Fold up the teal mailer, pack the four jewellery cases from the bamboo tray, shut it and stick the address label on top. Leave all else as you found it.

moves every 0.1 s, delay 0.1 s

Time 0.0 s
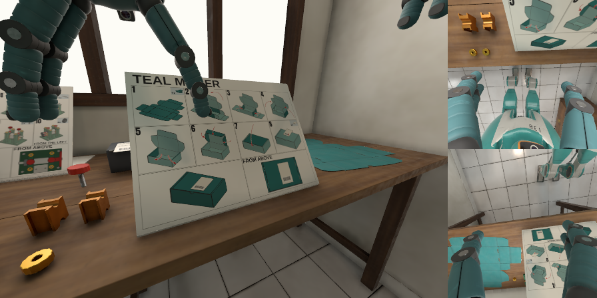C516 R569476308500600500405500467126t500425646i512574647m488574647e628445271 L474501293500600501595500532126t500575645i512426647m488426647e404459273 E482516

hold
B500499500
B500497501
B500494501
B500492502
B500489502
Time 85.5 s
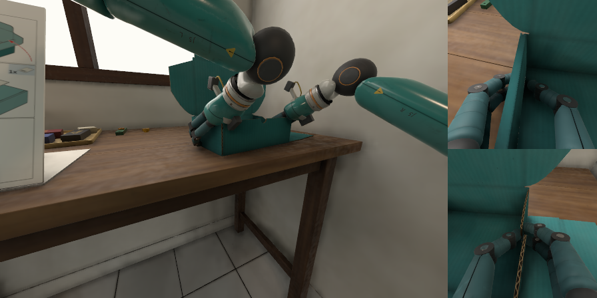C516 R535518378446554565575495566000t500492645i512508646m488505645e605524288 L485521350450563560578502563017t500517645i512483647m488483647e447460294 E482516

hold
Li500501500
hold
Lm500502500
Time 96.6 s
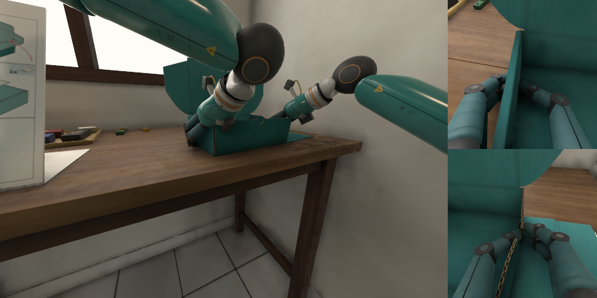C516 R535518378447555564575495566000t500493645i512507646m488505645e605524288 L484521350456561566582498557007t500501640i512478647m488477646e441460294 E482516

Li500515495
Lt500499499
Li500515495m500511498
L502515500506502502500i500516495
L502517500m500512498
L502517500506503503500i500516494m500512497
hold
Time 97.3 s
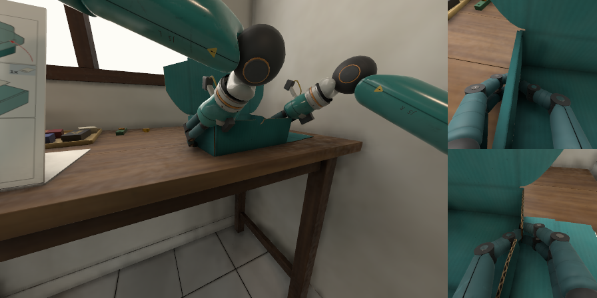C516 R535518378447555564575495566000t500493645i512507646m488505645e605524289 L484521350456561566582497557007t500502640i512479647m488477647e442460294 E482516

Lt500498498i500516494
Li500517494
Lm500512497
Lt500498499
R500505502
R498508499 Li500518493
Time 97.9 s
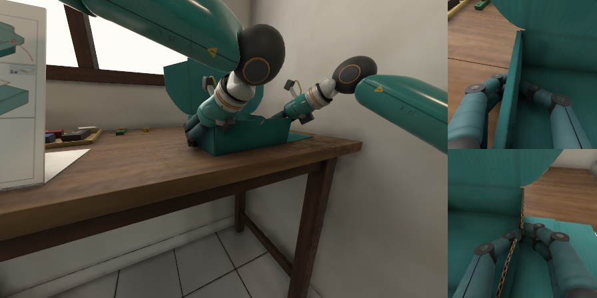C516 R535518378447555564575495566000t500493645i512507646m488505645e605524289 L484521350456561566582498557007t500502640i512479647m488478646e442460294 E482516

R497510497501501501500
R496512496 Lt500497499m500513497
R495513496501502500500 Li500518493
R496513497
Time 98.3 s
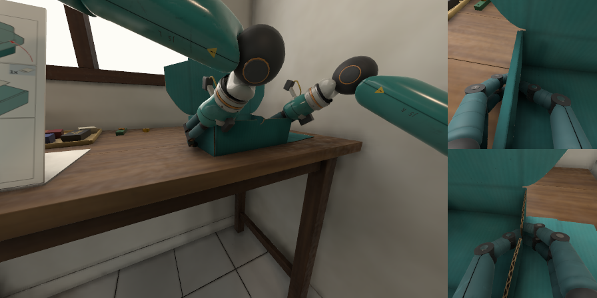C516 R534518377447554565576495565000t500493645i512508646m488505645e605525288 L484521350456561566582498557006t500502640i512480647m488478646e442460294 E482516

R498514498 Li500519493
Lt500497498
hold
hold
L501507500504502502500t500499498i500516493m500510497
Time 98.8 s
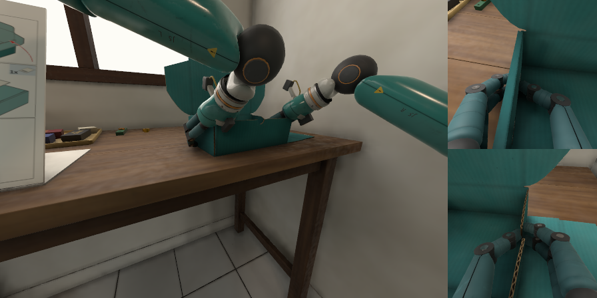C516 R534518376448555565576496565000t500493645i512508646m488505645e604525288 L484521350456561566582498557005t500502640i512480647m488478646e442460294 E482516

L500497501502501501500t500501498i500514493m500508497
L498492502501502500500
L496489504499504498500t500501499i500511495m500504498
R498512500 L493492505496505497500i500509495m500503498
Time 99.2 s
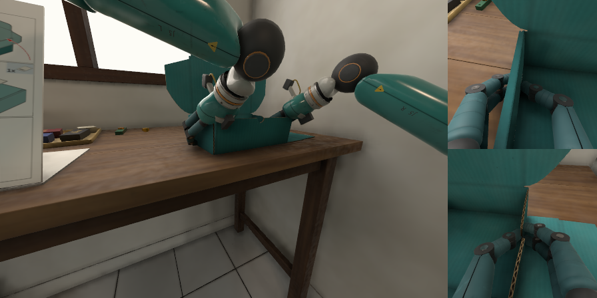C516 R534518376448556565576496565000t500493645i512508646m488505645e604524288 L483520350455563564582500558007t500505639i512481646m488479646e441458294 E482516

L492497506494505496500i500508496m500502498
R500512501503499501500 L493499504495504496500i500507497m500501499
Li500506498m500500499
L498500502t500497499i500503499m500496501
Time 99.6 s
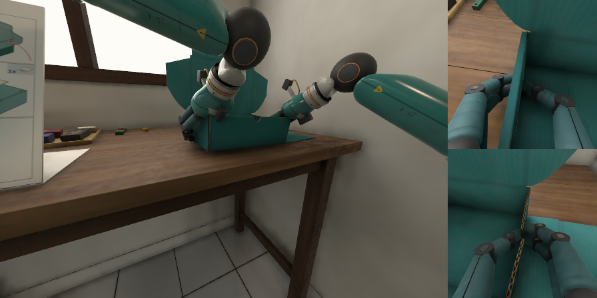C516 R534518376449556565577496563000t500493645i512508646m488505645e604525288 L481518351459567561584501555008t500507640i512483644m488480645e437457294 E482516

Li500501500m500497502
R500513502 Li500499501m500499502
Li500498501m500502501
L498501502t500496498i500498501m500503500
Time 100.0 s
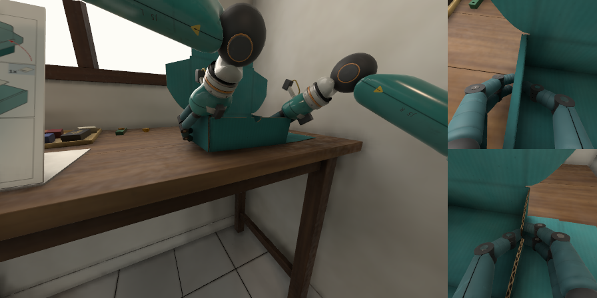C516 R534518376449556565577496563000t500493645i512508646m488505645e604525288 L481518352461568562584500554010t500507640i512483644m488477646e436456293 E482516

L497502504500502500500i500497501
L496502507500504500500t500494498i500497501m500503500
L495503507500505501500i500497501
L495504506500504501500t500509505i500502501m500503500
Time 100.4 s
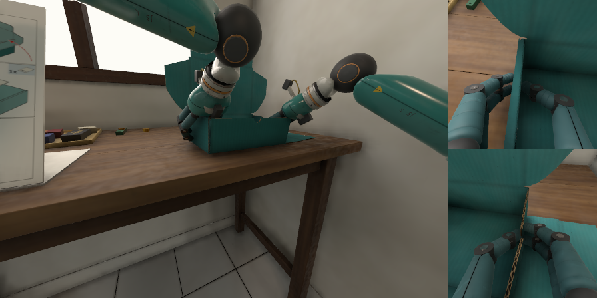C516 R534518376449556566577496563000t500493645i512508646m488505645e604525288 L480518353463568563586500551008t500505639i512480646m488480646e434456293 E482516

Lt500508505i500501500m500502499
L498503503t500501501i500506498m500506498
L500502502500500500500t500487494i500513495m500513495
Lt500476486i500520491m500520491
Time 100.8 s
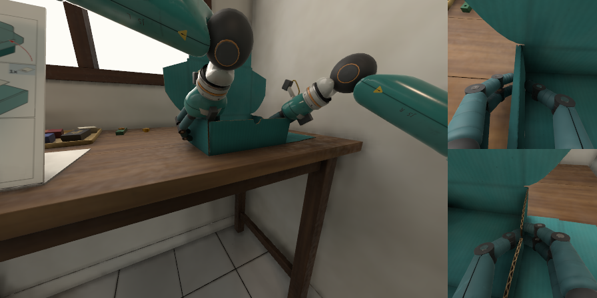C516 R534518376449556565577496563000t500492645i512508646m488505645e604525288 L479518354465567565588500548013t500511644i512481646m488482646e433456293 E482516

L501500502i500519492m500520491
L502499502499501500500t500480488i500519492m500521491
L502498501
L502498501499500499500
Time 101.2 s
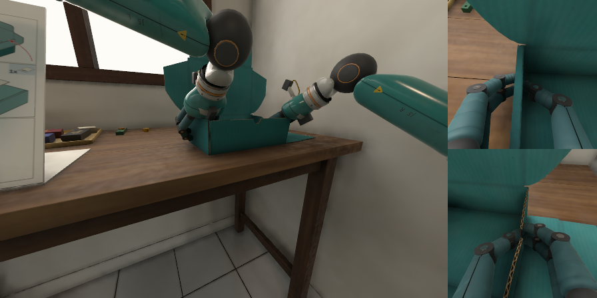C516 R534518376449556565577496564000t500493645i512508646m488505645e604525288 L478518354464568564588501548003t500505641i512485644m488485645e432456293 E482516

hold
L502501502
L502503502502501500500
L501505501503501501500t500485492i500514495m500516494
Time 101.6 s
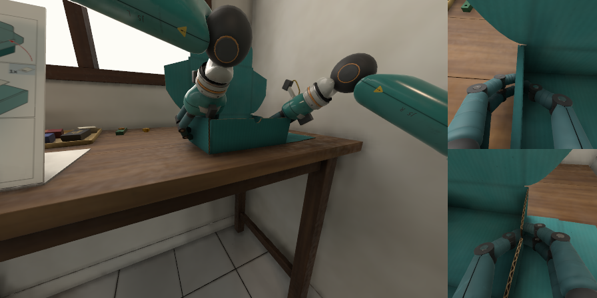C516 R534518376449556565577496564000t500493645i512508646m488505645e604525288 L479518354465569564588501548003t500506642i512485644m488485645e432456293 E482516

L501506501502500501500t500495497i500505498m500506498
L501506501503500501500t500500499i500500499m500499500
L501507501503500502500t500500499i500501500m500500499
L501509501503500502500t500499500i500501500m500501500
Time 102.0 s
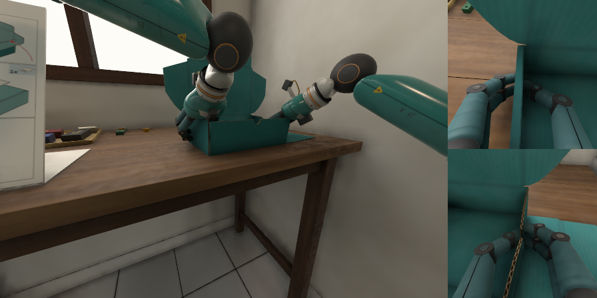C516 R534518376449556565577496564000t500492645i512508646m488505645e604525288 L478519354464566566588500548006t500507642i512484645m488484645e433457293 E482516

L501511501504500503500t500507504i500496502m500498502
L501512501505501503500t500503502i500500501m500501500
L500513501505501503500t500498500i500503500m500505499
R501513502 L499514500t500496498m500505498
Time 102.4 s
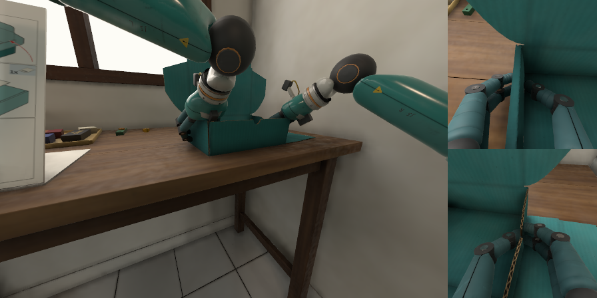C516 R534518376449556565577496563000t500493645i512508646m488505645e604525288 L479519354463564567588500548014t500511644i512480646m488481647e433457294 E482516

L498514500t500498499i500504499m500504499
Lt500501500i500502499m500503499
Li500501500m500502500
Lt500501501
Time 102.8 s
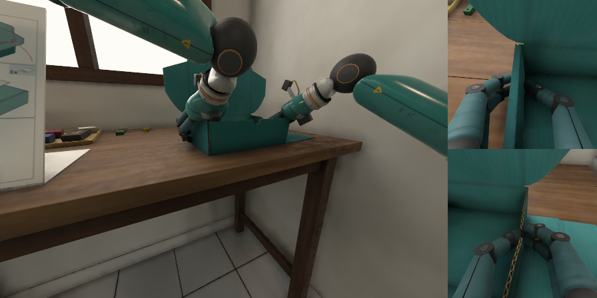C516 R534518376449556565577496563000t500493645i512508646m488505645e604525288 L479519354462564567587500549012t500510644i512481646m488481646e434458294 E482516

Lt500499500i500502499m500503499
Li500503499
L498512500t500497499i500504499m500504499
L498509498502501501500t500492496i500508497m500509497
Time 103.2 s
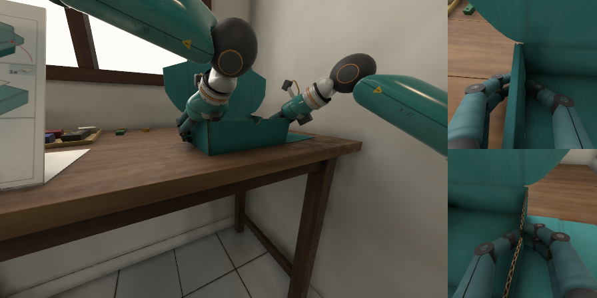C516 R534518376449556565577496563000t500493645i512508646m488505645e604525288 L479519354462564567587501549014t500512645i512480646m488481646e434458294 E482516

L499505496500501500500t500484492i500514495m500515495
L499501497500502499500t500476485i500521491m500522490
L500499499500502499500t500478486i500522490m500523489
L501498501501502499500t500479487i500523490m500525489
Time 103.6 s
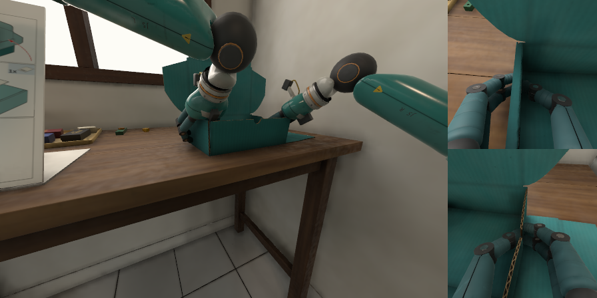C516 R534518376449556565577496564000t500493645i512508646m488505645e604525288 L479519353463568564587501549004t500505642i512484645m488484646e433457293 E482516

L501497502m500524489
L501498501501502499500
L501498501
R500513502
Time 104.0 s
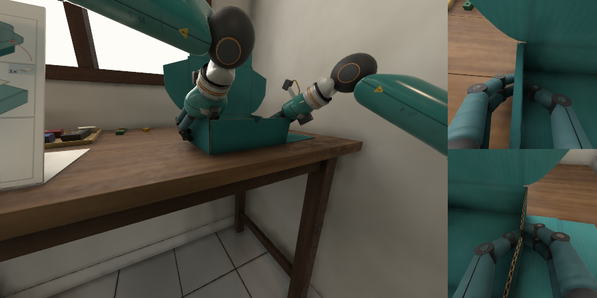C516 R534518376449556565577496564000t500493645i512508646m488505645e604525288 L479518353464568564587501549003t500505642i512485645m488485646e432456293 E482516

L501501502
L501503501502501500500
L501504501503501501500
L501504501
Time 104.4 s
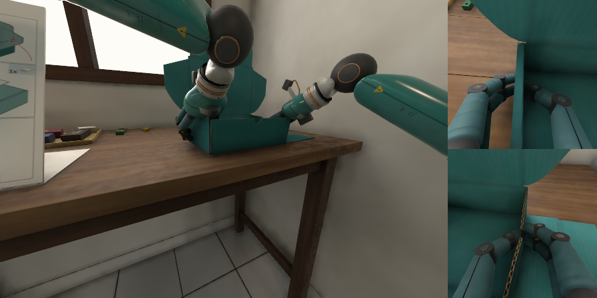C516 R534518376449556565577496564000t500493645i512508646m488505645e604525288 L479518353465568564588500548003t500505642i512485645m488485646e432457293 E482516

hold
hold
Lt500481488i500520491m500521490
L501503501502501501500t500486493i500516494m500517493
L501504501503501501500t500490495i500513495m500514494
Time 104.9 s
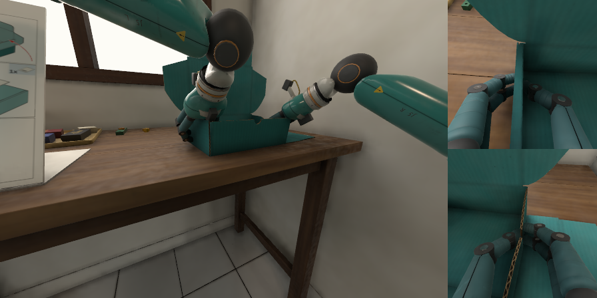C516 R534518376449556565577496564000t500493645i512508646m488505645e604525288 L479519353465568565588500548003t500505642i512485645m488485646e432457293 E482516

L501505501504501501500t500492496i500511496m500512495
L501507501505501502500t500494498i500510497m500511496
L501509501505501503500t500495498i500509497m500510496
L500511501506501504500t500496498i500508497
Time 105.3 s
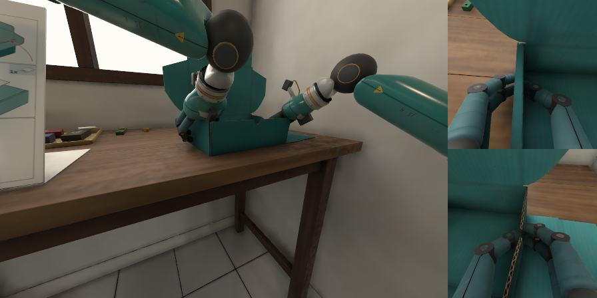C516 R534518376449556565577496564000t500493645i512508646m488505645e604525288 L479519353465566566588499548005t500506643i512484646m488484646e432457293 E482516

L500513501507501504500t500496498m500509496
L500515501t500495498i500507498m500508498
L500516501507501504500m500507498
Li500506498
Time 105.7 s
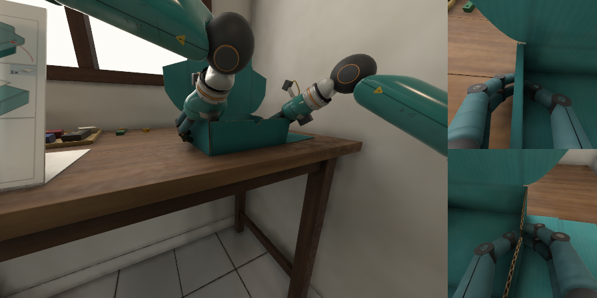C516 R534518376449556565577496564000t500493645i512508646m488505645e604525288 L479519353465565567588499548005t500506643i512484646m488484646e432457293 E482516

Lt500496498
hold
hold
L500516500508502506500
L500518500
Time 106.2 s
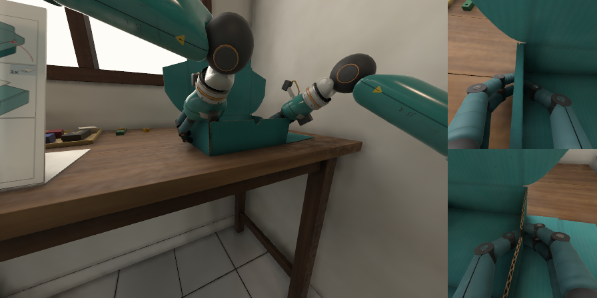C516 R534518376449556565577496564000t500493645i512508646m488505645e604525289 L479519353465566567588498548005t500506643i512483646m488484646e432458293 E482516

L500519500509501506500
L500520500
hold
hold
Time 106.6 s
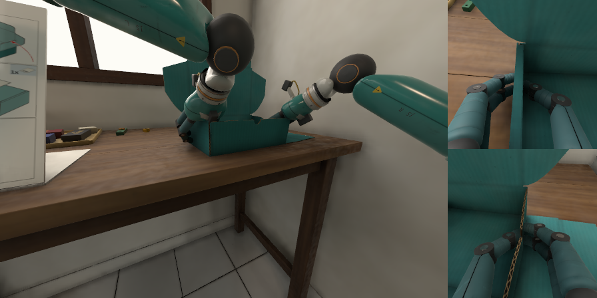C516 R534518376449556565577496564000t500493645i512508646m488505645e604525289 L479519353465565567588498548006t500506643i512483646m488483646e432458294 E482516

hold
Re504505489
Re512496490
Re518489490
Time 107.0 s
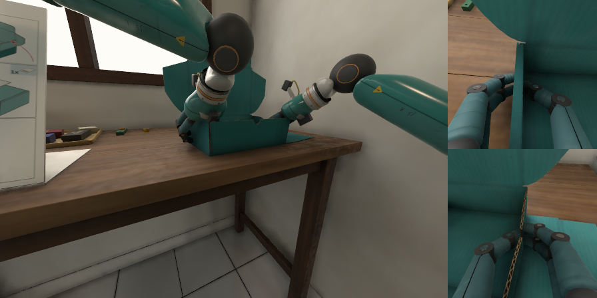C516 R534518376449556565577496564000t500493645i512508646m488505645e605524289 L479519353465566567588498548006t500506643i512483646m488483646e432458294 E482516

R500513502e519487491
Re514491492
hold
R501513502
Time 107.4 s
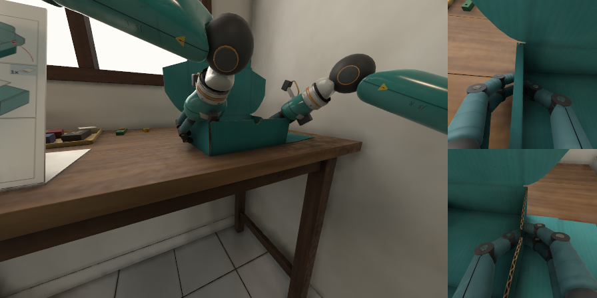C516 R534518376449556565577496564000t500493645i512508646m488505645e612516290 L479519353465566567588498548006t500506643i512483646m488483646e432458294 E482516

hold
hold
R500508502503500501500t500519489i500485493m500486493 L500514500t500497498m500507498
R500503503502500501500t500505498i500496499m500496499 L500509500508501505500t500498499i500505499m500505499
R500501503t500499500i500501500m500501500 L500504500508501504500t500499500i500502500m500502500
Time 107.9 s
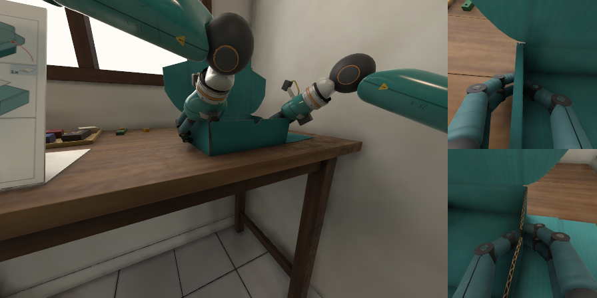C516 R534518376450557565577496563000t500492645i512508646m488505645e612515290 L479519353465566567588498548006t500506643i512483646m488483646e432458293 E482516

R500500503t500498500i500503500m500502500 L501501500507500504500t500504502i500500501m500501500
R500498502502500501500t500498500i500504500m500504500 Lt500501501i500503499m500504499
R500494502t500501499i500500499m500500499 L500503501506501503500t500497499i500506498m500507498
R500487501t500495499i500506500m500507500 L500503500t500494497i500507497m500508497
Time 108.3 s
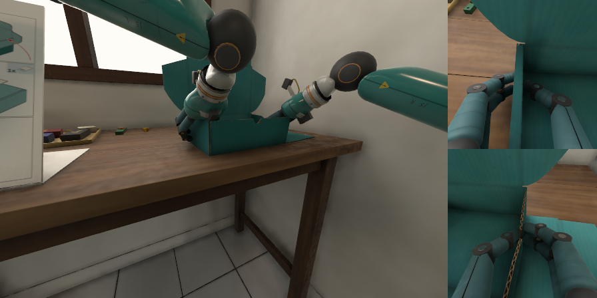C516 R534517376449556565577496563003t500489645i512510646m488507646e612515289 L479518353464564568588498548009t500508644i512482647m488482647e433457293 E482516

R500480500t500488500i500512501m500514501 L498504499t500493497i500506498e503497500
R501470500t500488501i500512501 L490505495e496496499
R501464500t500491501 L481505490m500506498e486500498
R500466500m500504500 L475505487e477499496
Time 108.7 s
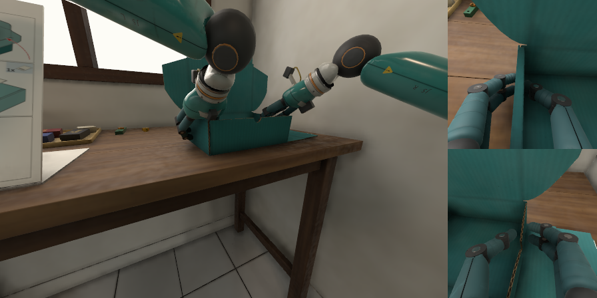C516 R534508376449555566577496563022t500480645i512520646m488518646e612511292 L478518352464562570588498547006t500507644i512484646m488485646e431455293 E482516

R499476499499500499500i500501500m500502500 L473505486i500507498m500503499
R501488501495500497500 L473504486i500509497m500502500
R503497503490500495500 L472504486
R504501504487501495500 L472505487
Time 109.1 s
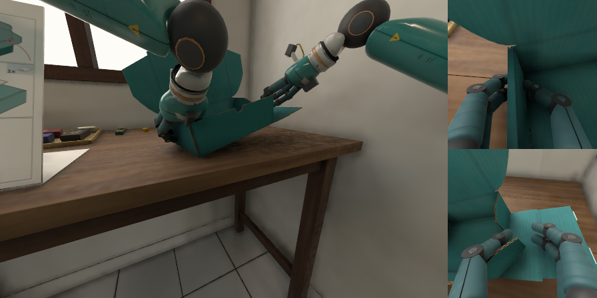C516 R534497376450558564577496563030t500476646i512523647m488522646e612503298 L468518347464562570588497547006t500508644i512482647m488487645e422454290 E482516

R503502503487501495500 L473505487
R503503502487501494500 L475505488
R503503502488501494500t500500499 L478504489t500495498i500507498m500501500
R503503503488501495500 L486504493t500498499i500502499
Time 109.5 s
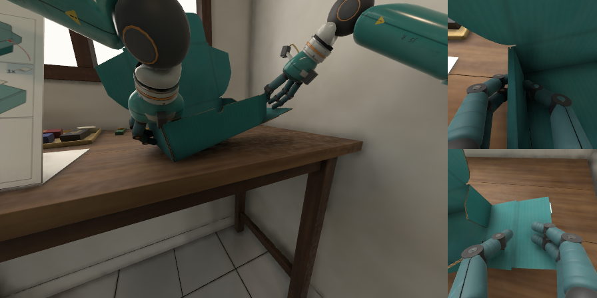C516 R536498377456573553578502562030t500476646i512523647m488522646e610494304 L458518341464562570588497547006t500508644i512482646m488487646e412453286 E482516

R503504503487501495500 L493504497501500502500t500501500i500499500m500499500
R503504503487501495500 L498504498498499501500t500502500i500498500m500498500
R502504503487501494500 L500503497495498501500t500500499i500501500m500499500
R502505503488501494500 L502502495491497500500t500501500i500499500m500498500
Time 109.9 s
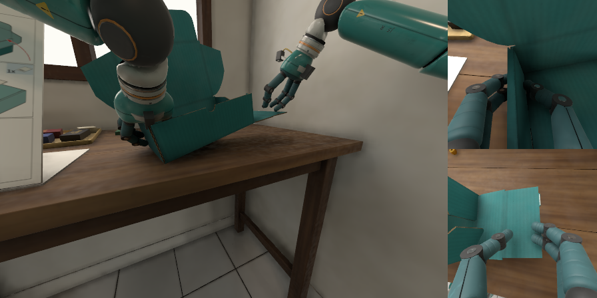C516 R537499377463585538580508560030t500476645i512523647m488522646e605489311 L455518339464563568588498548009t500509645i512480647m488486646e409452285 E482516

R502505503488501495500t500500501e491496507 L504501494487496499500t500509500i500494500m500493500e506493501
R502507503487501495500e482497513 L506499493484496498500t500521501i500487500m500484500
R502507503487501494500e482491514 L506499493483496498500i500491500m500487501
R502509504488501494500e487486511 L506499493482495498500t500511501i500497500m500493501
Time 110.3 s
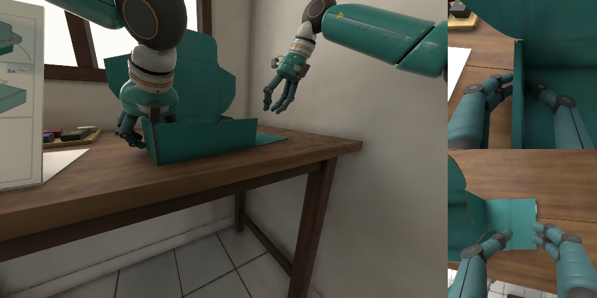C516 R539502378470593522582513556030t500476646i512523647m488522646e598485317 L456519336461575553585506552024t500518645i512475647m488479646e411450286 E482516

R504510504488501494500e488486509 L506499493482495498500
R504513503488501495500e487489509 L506499494484496498500
R503516503488501495500e487490508 L505500494486496498500
R504519503490501495500e489492507 L503505496491498499500
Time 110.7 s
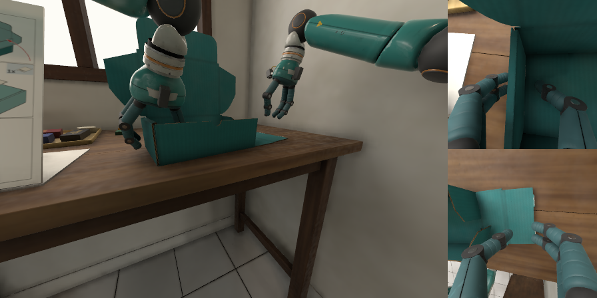C516 R540507379478597504584517552030t500476646i512523647m488522646e592480321 L459519333461587530582518555041t500529646i512472647m488472647e415450287 E482516

R504518503492501496500e492495504 L501510499
R502512502e495497503 L500513500
L499514500
R500501501500500500500 L497514499
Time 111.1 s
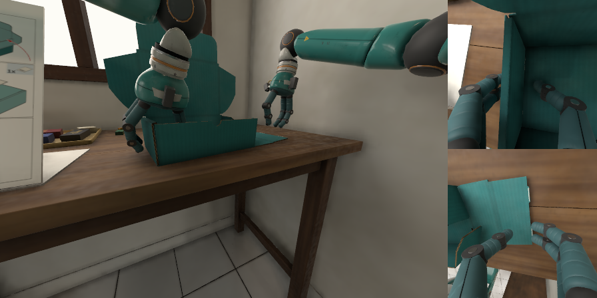C516 R542513380483598492585519549030t500476646i512523647m488522646e588477323 L460521332462590523581520555037t500526645i512472647m488472647e416451288 E482516

Lt500505502
L496512498498499501500t500506503
Lt500508503
hold
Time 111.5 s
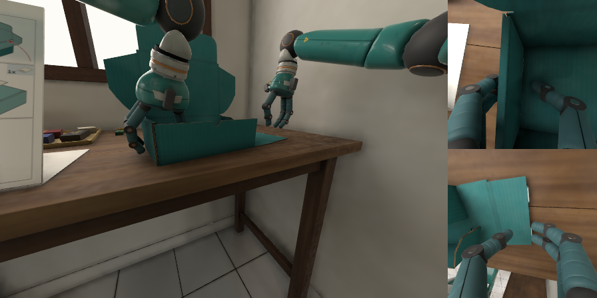C516 R542514380483598492585519548030t500476646i512523647m488522646e588477323 L461521332463590524581518556036t500525644i512472647m488472647e416452288 E482516

Lt500509504
Lt500510504
Lt500511504
R499501502
Lt500512503
Lt500512503
